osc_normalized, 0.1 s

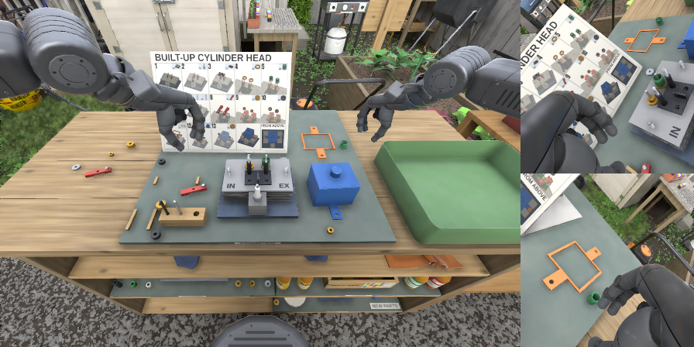R 552 -299 143, 0 -1 -100, 95 31 -1, 33, tips 15 23 125, 23 71 126, 6 71 125, -10 40 66, -21 39 60. L 431 152 214, 0 -4 -100, -84 54 -2, 28, tips 15 -25 124, 24 -69 125, 7 -68 125, -10 -40 66, -21 -39 59. Base. Head 0 45. Camera 72 -2 494, 68 0 -73, 0 -100 0

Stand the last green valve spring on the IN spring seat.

[0.096, 0.016, -0.051, 0.001, 0.000, 0.008, 0.30, 0.000, 0.000, 0.000, 0.000, 0.000, 0.000, 0.000, 0.000, 0.000, 0.000, 0.000, 0.000, 0.000, 0.000, 0.000, -0.050, 0.143, 0.023, 0.009, 0.002, 0.054, 0.41, 0.000, 0.000, 0.000, 0.000, 0.000, 0.000, 0.000, 0.000, 0.000, 0.000, 0.000, 0.000, 0.000, 0.000, 0.000, 0.000, 0.000, 0.000, 0.000, 0.000]
